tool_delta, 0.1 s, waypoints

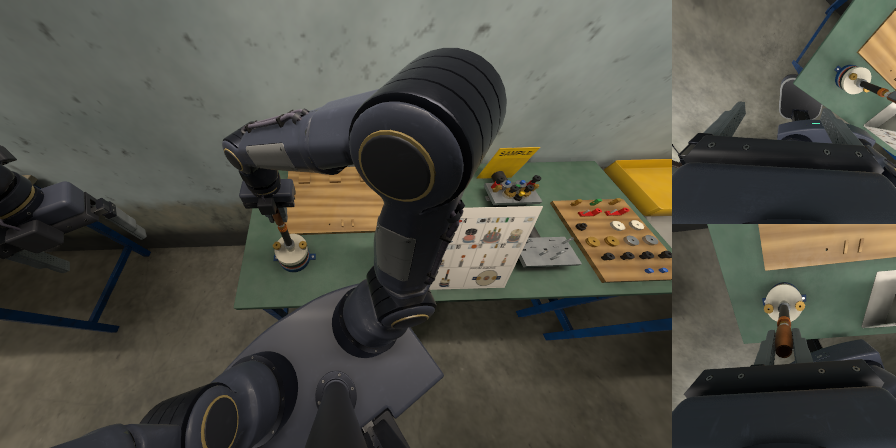R -150 491 316, 0 100 0, 100 0 4, 23. L -408 355 165, 0 100 0, 85 0 52, 110. Base. Head -32 59. Camera 764, 0 86 52, 100 0 0

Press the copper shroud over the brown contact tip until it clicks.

R500500506500501501491 L500500500500500500500 B500500501 E504497
